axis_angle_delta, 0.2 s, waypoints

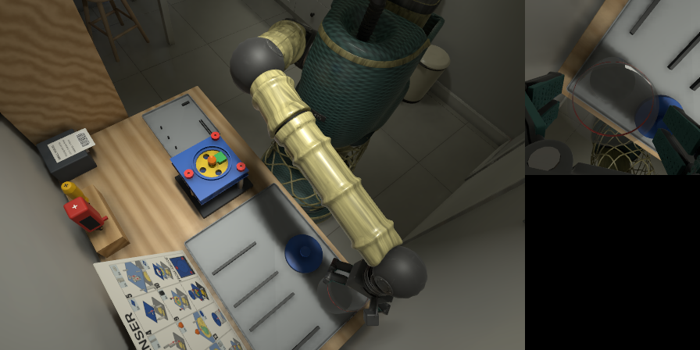R 670 362 134, 0 -1 -100, 11 -99 1, 112. Camera 916 192 879, -42 -22 -88, -60 80 9

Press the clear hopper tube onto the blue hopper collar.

position: 0.0 0.0 -2.8; rotation: 0.92 0.14 -0.36 0.1
